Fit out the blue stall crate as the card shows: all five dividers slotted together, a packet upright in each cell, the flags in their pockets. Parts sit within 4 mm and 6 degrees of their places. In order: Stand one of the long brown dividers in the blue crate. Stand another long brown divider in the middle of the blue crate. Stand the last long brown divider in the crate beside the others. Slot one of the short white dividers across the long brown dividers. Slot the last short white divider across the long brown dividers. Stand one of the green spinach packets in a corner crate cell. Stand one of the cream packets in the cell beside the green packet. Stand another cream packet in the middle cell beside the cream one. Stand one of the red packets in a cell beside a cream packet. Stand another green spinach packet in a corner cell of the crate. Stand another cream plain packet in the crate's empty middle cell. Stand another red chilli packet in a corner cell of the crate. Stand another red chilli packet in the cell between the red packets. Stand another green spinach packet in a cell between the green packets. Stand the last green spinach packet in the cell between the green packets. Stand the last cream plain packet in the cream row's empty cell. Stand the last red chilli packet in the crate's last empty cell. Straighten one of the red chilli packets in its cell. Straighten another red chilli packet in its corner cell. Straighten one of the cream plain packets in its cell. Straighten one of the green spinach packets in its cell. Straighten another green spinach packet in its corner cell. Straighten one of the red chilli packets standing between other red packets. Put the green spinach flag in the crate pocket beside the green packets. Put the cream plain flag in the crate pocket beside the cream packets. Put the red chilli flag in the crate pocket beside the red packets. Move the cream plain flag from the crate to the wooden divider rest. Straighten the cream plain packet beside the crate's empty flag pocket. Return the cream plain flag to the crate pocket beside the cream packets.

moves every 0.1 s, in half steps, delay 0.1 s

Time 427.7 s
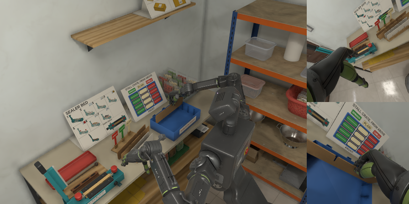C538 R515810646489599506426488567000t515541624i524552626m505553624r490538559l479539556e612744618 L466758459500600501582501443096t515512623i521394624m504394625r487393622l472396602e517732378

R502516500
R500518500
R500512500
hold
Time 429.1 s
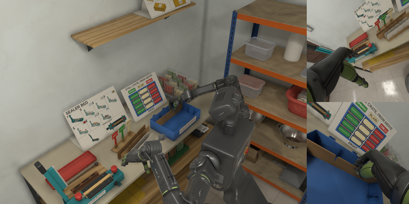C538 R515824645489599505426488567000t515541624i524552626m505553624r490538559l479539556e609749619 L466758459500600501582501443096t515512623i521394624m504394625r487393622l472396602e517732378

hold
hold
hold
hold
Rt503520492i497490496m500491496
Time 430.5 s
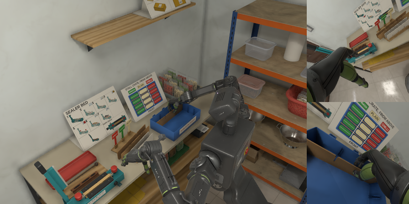C538 R515825645489599505427488567013t515533624i524561625m506561625r490539564l479539558e609750619 L466758459500600501582501443096t515512623i521394624m504394625r487393622l472396602e517732378

R500482498
R497458496
R482448481500498500500e491472498
R458460454500496500500
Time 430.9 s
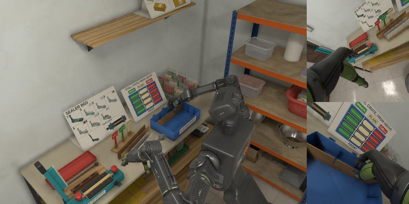C538 R515820645489599505427488567013t515533624i524561625m506561625r490540566l478539559e610749619 L466758459500600501582501443096t515512623i521394624m504394625r487393622l472396602e517732378

R439476433502494498500
R430490427502494498500
R428496427500494500500
R430498427500496500500
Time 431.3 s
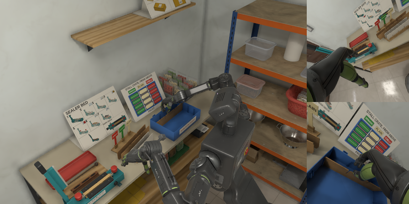C538 R501816631490599506424489563013t515533624i524561625m506561625r490540566l478539559e599745618 L466758459500600501582501443096t515512623i521394624m504394625r487393622l472396602e516732378

R431496426500496500500
R431496426500494500500
R431498426502494500500e421494476
R430496427502494500500e420494470
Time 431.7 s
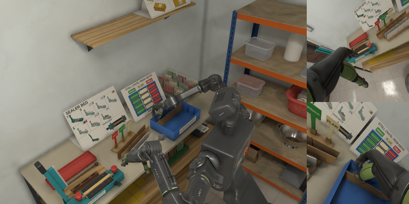C538 R485816615490599505421489560013t515533624i524561625m506561625r490540566l478539559e582745615 L466758459500600501582501443096t515512623i521394624m504394625r487393622l472396602e516732378

R431496426502494500500e421500465
R431498426500494500500e427504462
R431496426500494502500e425504456
R433496426
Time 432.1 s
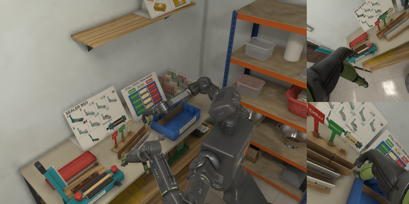C538 R469816599491599505418489557013t515533624i524561625m506561625r490540566l478539559e565744608 L466758459500600501582501443096t515512623i521394624m504394625r487393622l472396602e517732378

R437496432500496500500
R442496439500494500500
R450498447
R460502457500496502500
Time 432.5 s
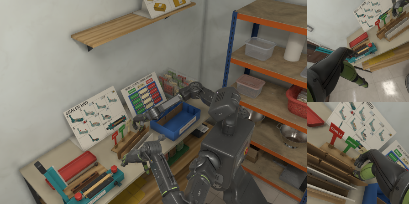C538 R455815584491599505416489554013t515533624i524561625m506561625r490540566l478539559e550746597 L466758458500600501582501443096t515512623i521394624m504394625r487393622l472396602e517731377

R476500472 L504498501
R492498489
hold
R504498501500500500500
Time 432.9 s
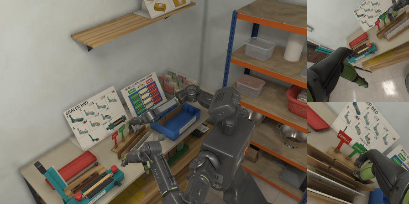C538 R450816579490599505416489553013t515533624i524561625m506561625r490540566l478539559e544748592 L466758458500600501582501443096t515512623i521394624m504394625r487393622l472396602e517731377

hold
hold
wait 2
R503496504
hold
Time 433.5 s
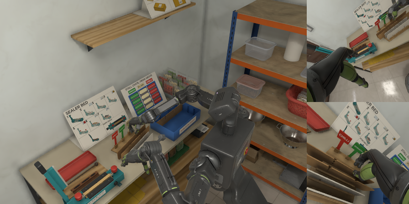C538 R450816579491599505416489552013t515533624i524561625m506561625r490540566l478539559e544748591 L466758458500600501582501443096t515512623i521394624m504394625r487393622l472396602e517731377

hold
R504498501
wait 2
R502516500502500500500
R500534500
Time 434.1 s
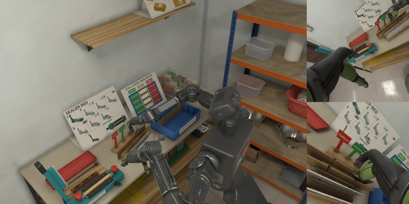C538 R450816579491599505416489553013t515533624i524561625m506561625r490540566l478539559e544748592 L466758458500600501582501443096t515512623i521394624m504394625r487393622l472396602e517731377

R500540500
R502534502500500502500
R504520501
hold
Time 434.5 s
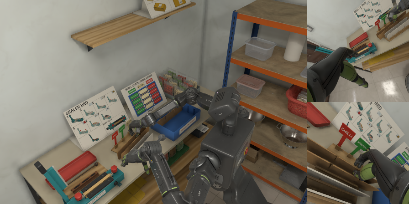C538 R450824579491599506416489553013t515533624i524561625m506561625r490540566l478539559e543752591 L466758458500600501582501443096t515512623i521394624m504394625r487393622l472396602e517731377

R502498500
hold
Rt500505500i500496500m500496500
hold
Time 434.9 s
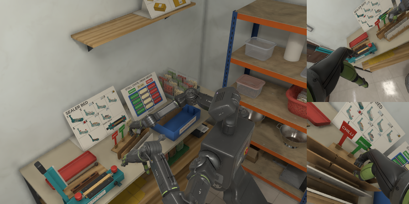C538 R450825579490599506416488552013t515533624i524561625m506561625r490540566l478539559e543753591 L466758458500600501582501443096t515512623i521394624m504394625r487393622l472396602e517731377

Ri500495500m500496500
Rt500504500i500495500m500496500
Rt500504500i500495500m500496500
Rt500504500i500495500m500496500
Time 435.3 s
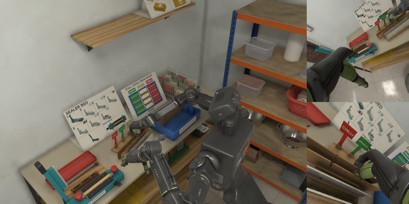C538 R450825579490599506416488552003t515538624i524555625m506556625r490540566l478539559e543753591 L466758458500600501582501443096t515512623i521394624m504394625r487393622l472396602e517731377

Rt500501500i500499500m501500500
Rt502516494i498493497m500494497r500501499l500500499
Rt504530485i496486493m499488492r500500497l501500497
Rt506538478i495481490m498482489
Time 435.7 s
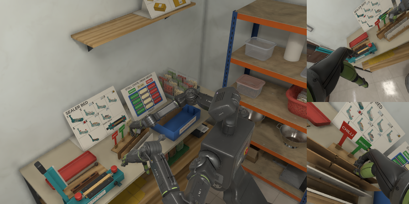C538 R450825579490599506416488552000t515539625i524553626m507554625r490540565l478539559e543753591 L466758458500600501582501443096t515512623i521394624m504394625r487393622l472396602e517731377

Rr500500497l501501497
Ri495480490r500500497l501500498
Rl500500498
Rr500500497l500500498
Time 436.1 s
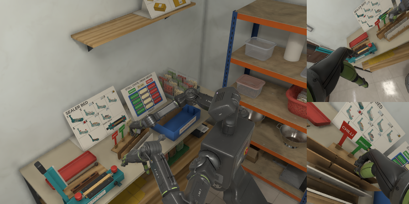C538 R450825579490599506416488552000t515542624i524553625m506554625r491540561l479540555e543753591 L466758458500600501582501443096t515512623i521394624m504394625r487393622l472396602e517731377

hold
Rr499498499l500500498
hold
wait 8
R504474501
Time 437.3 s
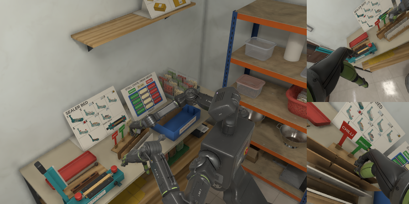C538 R450825579490599506416488552000t515542624i524553625m506554625r490538559l479539552e543753591 L466758458500600501582501443096t515512623i521394624m504394625r487393622l472396602e517731377

R506448501
R514430509500502500500
R528426519
R544424534500502500500
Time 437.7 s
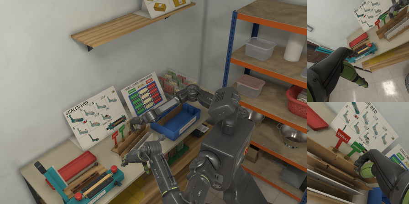C538 R452814581490599507416488553000t515542624i524553625m506554625r490538559l479539552e545747592 L466758458500600501582501443096t515512623i521394624m504394625r487393622l472396602e517731377

R560432545500504500500
R573456554498504500500
R580480559498504500500
R584494562500506498500
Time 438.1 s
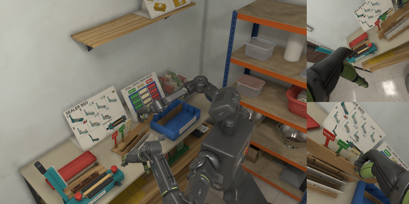C538 R465802591490599507418488555000t515542624i524553625m506554625r490538559l479539552e558738602 L466758458500600501582501443096t515512623i521394624m504394625r487393622l472396602e517731377

R584498562e580488540
R584500562500504500500
R586498562500506500500
R586496562500506500500
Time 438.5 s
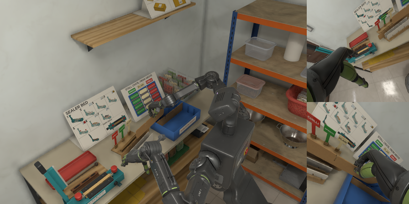C538 R483802604490599507420488558000t515542624i524553625m506554625r490538559l479539552e576737612 L466758458500600501582501443096t515512623i521394624m504394625r487393622l472396602e517732377

R584498562500504498500
R584500562500504498500
R584500562500506500500
R584498562500506500500e591512505
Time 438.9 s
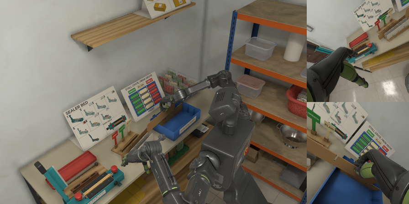C538 R502802618491599508422488561000t515542624i524553625m506554625r490538559l479539552e596739617 L466758459500600501582501443096t515512623i521394624m504394625r487393622l472396602e517732377

R582498560500504500500e590512500
R577498555500504500500
R569500549500504500500
R556502541500504498500
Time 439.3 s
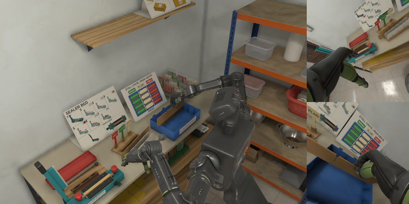C538 R519801630490599508424487564000t515542624i524553625m506554625r490538559l479539552e616742617 L466758459500600501582501443096t515512623i521394624m504394625r487393622l472396602e517732377

R541504532
R522502518500502500500
R507500505
hold
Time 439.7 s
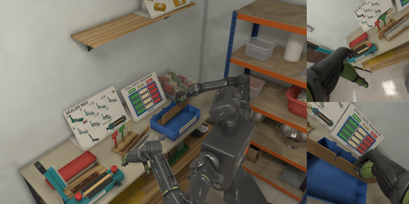C538 R527802636491599508425487565000t515542624i524553625m506554625r490538559l479539552e626746615 L466758459500600501582501443096t515512623i521394624m504394625r487393622l472396602e517732377

hold
hold
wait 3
R498498498
hold
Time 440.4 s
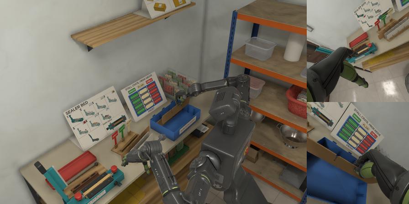C538 R527802636491599508425488565000t515542624i524553625m506554625r490538559l479539552e626746615 L466758459500600501582501443096t515512623i521394624m504394625r487393622l472396602e517732377

hold
hold
R498512502498500500500
R495526505
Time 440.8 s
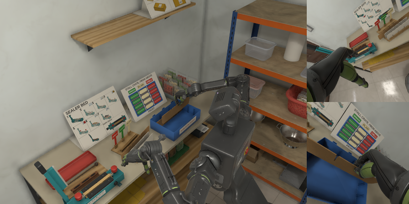C538 R526802636491599508425488565000t515542624i524553625m506554625r490538559l479539552e626746615 L466758459500600501582501443096t515512623i521394624m504394625r487393622l472396602e517732377

R496532503
R498528500
R500516500
hold
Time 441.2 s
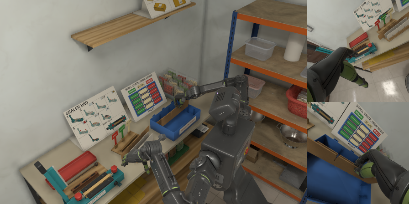C538 R526809636491599507425488566000t515542624i524553625m506554625r490538559l479539552e624747616 L466758459500600501582501443096t515512623i521394624m504394625r487393622l472396602e517732377

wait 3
R502500500
R502502500498498500500
R502508500
R502514502
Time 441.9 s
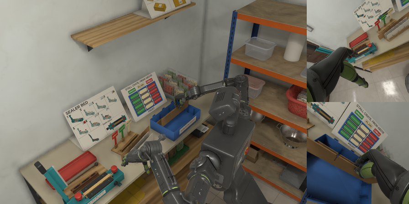C538 R526810636490599507425488565000t515542624i524553625m506554625r490538559l479539552e624747616 L466758459500600501582501443096t515512623i521394624m504394625r487393622l472396602e517732377

R502518500
R500518500
R500510498
hold
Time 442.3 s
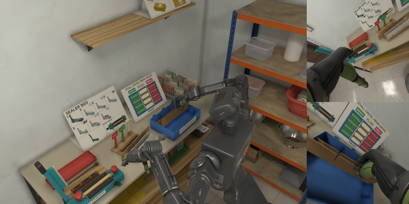C538 R526813637490599506425488565000t515542624i524553625m506554625r490538559l479539552e624748616 L466758459500600501582501443096t515512623i521394624m504394625r487393622l472396602e517732377

hold
hold
hold
R497484496
R497470496
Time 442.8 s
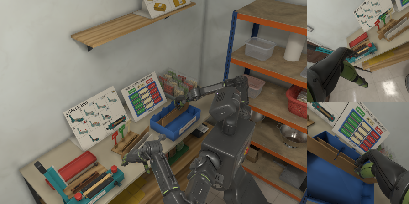C538 R526814637490599506425488565000t515542624i524553625m506554625r490538559l479539552e624748616 L466758459500600501582501443096t515512623i521394624m504394625r487393622l472396602e517732377

R499476496
hold
hold
hold
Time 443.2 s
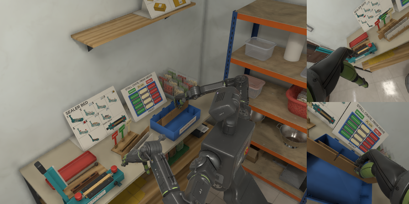C538 R526810636490599506425489565000t515542624i524553625m506554625r490538559l479539552e624748616 L466758459500600501582501443096t515512623i521394624m504394625r487393622l472396602e517732377

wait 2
R500498502502502500500
R500496502
R500496500502502500500e498494500
Re500494500
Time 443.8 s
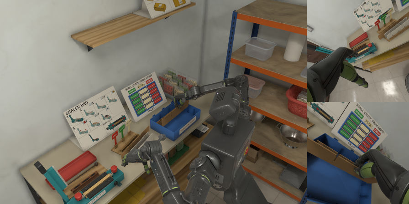C538 R526810637491599507425488566000t515542624i524553625m506554625r490538559l479539552e624748616 L466758459500600501582501443096t515512623i521394624m504394625r487393622l472396602e517732377

hold
hold
hold
R500500500
R500502498
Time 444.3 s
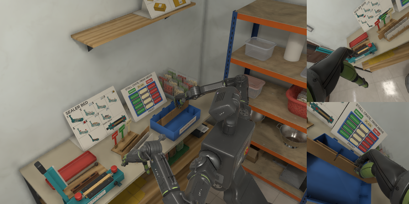C538 R526810637491599508426488566000t515542624i524553625m506554625r490538559l479539552e624747616 L466758459500600501582501443096t515512623i521394624m504394625r487393622l472396602e517732377

R500508498
R500512498
R502516500
R502518500
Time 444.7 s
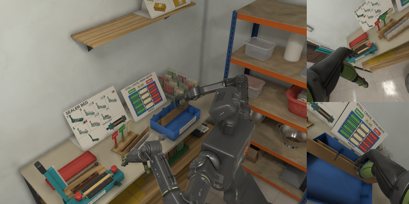C538 R526811636491599508426488566000t515542624i524553625m506554625r490538559l479539552e623747616 L466758459500600501582501443096t515512623i521394624m504394625r487393622l472396602e517732377

R500510500
R500502498
hold
hold
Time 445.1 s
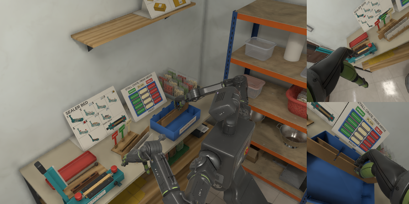C538 R526814636491599508426488566000t515542624i524553625m506554625r490538559l479539552e623748616 L466758459500600501582501443096t515512623i521394624m504394625r487393622l472396602e517732377

hold
R502510500
R502522500498500502500
R500536500
R500544500
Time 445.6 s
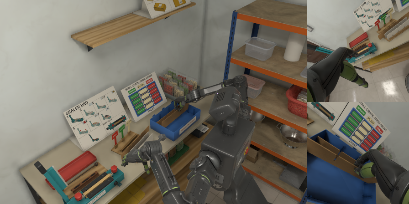C538 R526816636490599508426488566000t515542624i524553625m506554625r490538559l479539552e622749617 L466758459500600501582501443096t515512623i521394624m504394625r487393622l472396602e517732377

R500540500
R499530496
R499518496
hold
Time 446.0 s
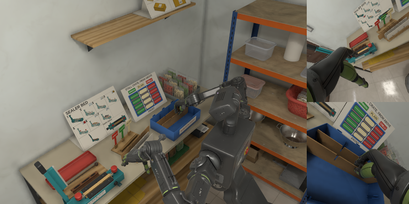C538 R526825636490599507426488566000t515542624i524553625m506554625r490538559l479539552e620751617 L466758459500600501582501443096t515512623i521394624m504394625r487393622l472396602e517732377

hold
hold
hold
Rt503519492i497490496m499491496
Rt499500500i500499500m500499500
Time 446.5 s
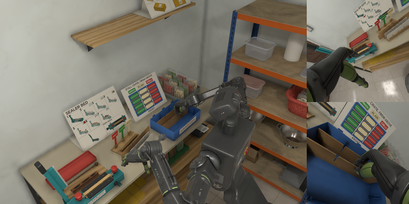C538 R526826636490599507426488566000t515542624i524553625m506554625r490538559l479539552e620751617 L466758459500600501582501443096t515512623i521394624m504394625r487393622l472396602e517732377

Rt500498500i500502500m500502500
Rt500496500i500504500m500504500
Rt501494500i500508500m500506500r500500502l500500502
Rt501494500i500506500m500506500l500500503
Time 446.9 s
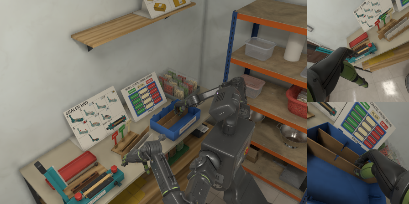C538 R526826636490599507426488566004t514538624i524557626m506557625r490538559l479539552e620751617 L466758459500600501582501443096t515512623i521394624m504394625r487393622l472396602e517732377

Ri500503500m500503500r500501504
Rl500501503
Rl500500503
R500496500r500501502
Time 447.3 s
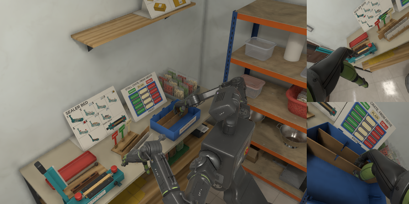C538 R526826636490599507426488566013t515533624i524561626m506561625r490539563l478540556e620752617 L466758459500600501582501443096t515512623i521394624m504394625r487393622l472396602e517732377

R500482498l500500502
R497458496
R482450481500498500500r500501501l501500501
R455460458500496498500r500501501
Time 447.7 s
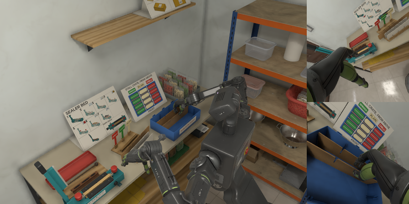C538 R525820636490599507426487566013t515533624i524561626m506561625r490539565l478540559e621750617 L466758459500600501582501443096t515512623i521394624m504394625r487393622l472396602e517732377

R434476440500496498500r500501501
R425488434500496500500l500499501
R424496432500494500500
R424498432500494500500
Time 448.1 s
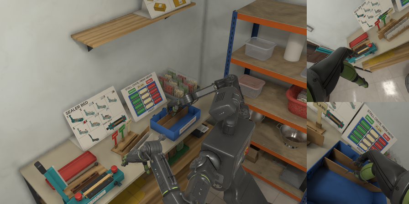C538 R510816623490599507423488563013t515533624i524561626m506561625r490540566l479539560e609748619 L466758459500600501582501443096t515512623i521394624m504394625r487393622l472396602e517732377

R426498432502494500500
R426498432
R426496432500496500500e410492480
R426496432500494500500e411492474
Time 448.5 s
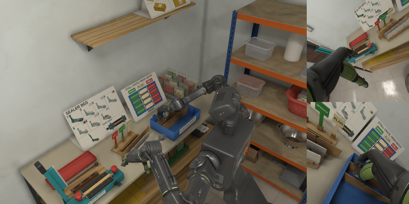C538 R494816608491599507421488560013t515533624i524561626m506561625r490540566l479539560e589747617 L466758459500600501582501443096t515512623i521394624m504394625r487393622l472396602e517732377

R426496432500494500500
R426496432500494500500
R429498433500494500500
R429496433500494502500
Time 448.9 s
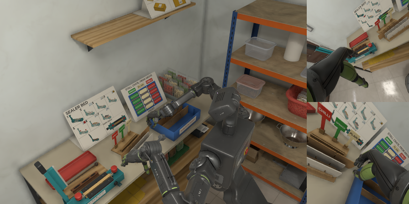C538 R477816593491599506418489557013t515533624i524561626m506561625r490540566l479539560e569746611 L466758458500600501582501443096t515512623i521394624m504394625r487393622l472396602e517732377

R432496437500496502500
R439496441500496500500
R449498451500496500500
R459502462500496502500
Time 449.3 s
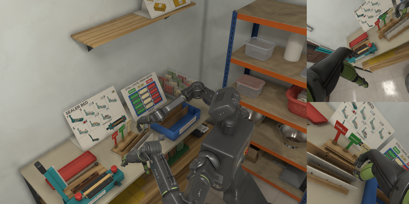C538 R462816579492599506416490554013t515533624i524561626m506561625r490540566l479539560e553748600 L466758458500600501582501443096t515512623i521394624m504394625r487393622l472396602e517732377

R474502475
R490500490
hold
hold
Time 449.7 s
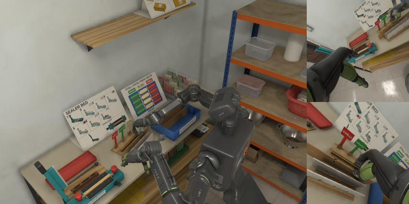C538 R456816575491599506416489553013t515533624i524561626m506561625r490540566l479539560e547750595 L466758458500600501582501443096t515512623i521394624m504394625r487393622l472396602e517732378

hold
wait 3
R504496501
hold
hold
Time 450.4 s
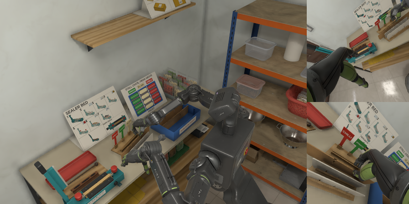C538 R457816575491599506416489553013t515533624i524561626m506561625r490540566l479539560e547750595 L466758458500600501582501443096t515512623i521394624m504394625r487393622l472396602e517732377

R504498501
hold
R502498502
R502506502
R502524502
R500536502
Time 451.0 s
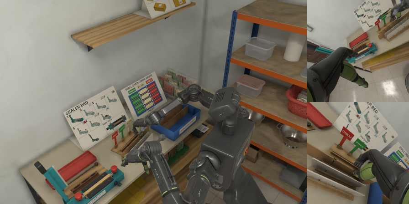C538 R457817575491599506416489553013t515533624i524561626m506561625r490540566l479539560e548750595 L466758458500600501582501443096t515512623i521394624m504394625r487393622l472396602e517732378

R500538502498500500500
R502526502
R504512501
hold
